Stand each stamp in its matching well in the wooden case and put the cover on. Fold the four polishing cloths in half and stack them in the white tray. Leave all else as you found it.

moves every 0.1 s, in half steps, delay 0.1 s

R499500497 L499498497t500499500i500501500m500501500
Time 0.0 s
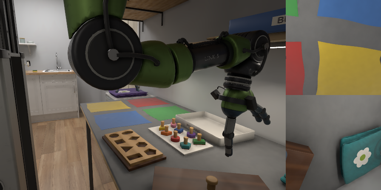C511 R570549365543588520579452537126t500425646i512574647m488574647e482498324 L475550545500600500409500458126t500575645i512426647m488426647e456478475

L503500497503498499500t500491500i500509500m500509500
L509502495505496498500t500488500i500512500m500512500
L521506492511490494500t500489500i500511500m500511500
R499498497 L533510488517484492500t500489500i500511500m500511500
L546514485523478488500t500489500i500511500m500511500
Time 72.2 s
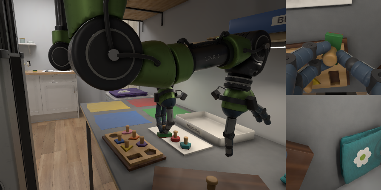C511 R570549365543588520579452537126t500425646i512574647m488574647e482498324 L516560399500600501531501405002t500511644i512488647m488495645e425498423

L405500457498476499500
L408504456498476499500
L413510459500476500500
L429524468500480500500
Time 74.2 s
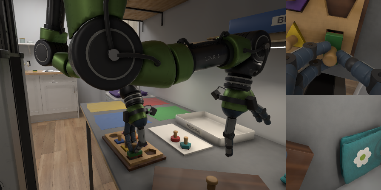C511 R570549365543588520580452537126t500425646i512574647m488574647e482498324 L492572387496600508554509416002t500511644i512488647m488495646e409494433

L498510499
L498510499
L498508499
L498508499
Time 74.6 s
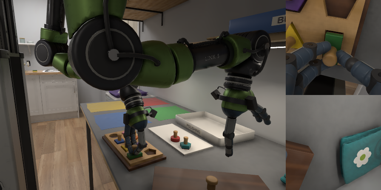C511 R570549365543588520580452537126t500425646i512574647m488574647e482498324 L492573387496600508554509416002t500511644i512488647m488495646e409494433

L498506499
L498506499
L498506499
hold
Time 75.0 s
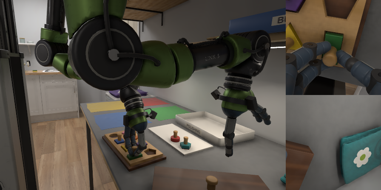C511 R570549365543588520580452537126t500425646i512574647m488574647e482498324 L492575387496600508554509416002t500511644i512488647m488495646e409495433

L498504499
L498504499t500492497i500513494m500502499
hold
L497504501
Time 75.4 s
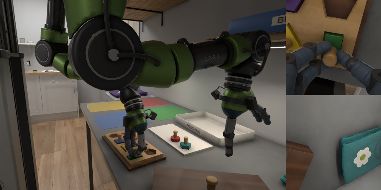C511 R570549365543588520579452537126t500425646i512574647m488574647e482498324 L492575387497600508554508416002t500511644i512489646m488495646e410495433

L498500499
hold
L498498499
hold
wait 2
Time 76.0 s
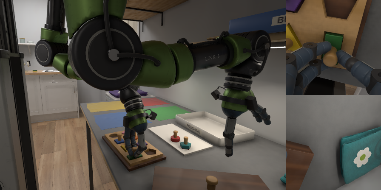C511 R570549365543588520580452537126t500425646i512574647m488574647e482498324 L492575387496600508554508416002t500511645i512489646m488495646e410495433

Lt500495498i500508496
Lt500499500i500502500m500501500
Lt500501500i500499500m500499500
Lt500502500i500498500m500497500
Lt500504500i500497500m500496500
Lt500506500i500495500m500492500
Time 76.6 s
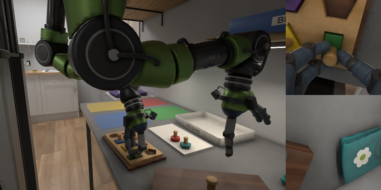C511 R570549365543588520579452537126t500425646i512574647m488574647e482498324 L492575387496600508554508416006t500513645i512486647m488494646e409495433

Lt500512500i500488499m500482500
Lt500509500i500490499
Li500495500m500490501
hold
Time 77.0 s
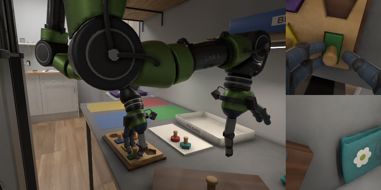C511 R570549365543588520580452537126t500425646i512574647m488574647e482498324 L492575387496600508554508416029t500523645i512476646m488478646e409495433

hold
hold
L497488501
L497474501
L499452502
